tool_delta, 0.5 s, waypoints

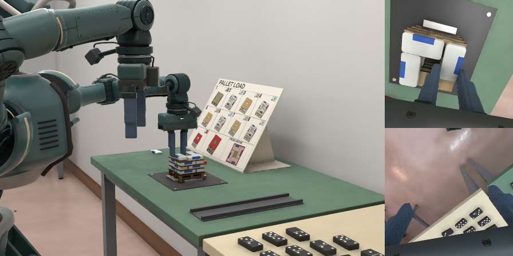R -109 184 1024, 0 100 0, 5 0 100, 110. L -45 369 1601, 0 100 -1, -89 0 -46, 25. Base. Camera 456, 0 18 98, 100 0 0

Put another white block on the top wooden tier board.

R500500500500500500500 L500498505500500502515 B500500500
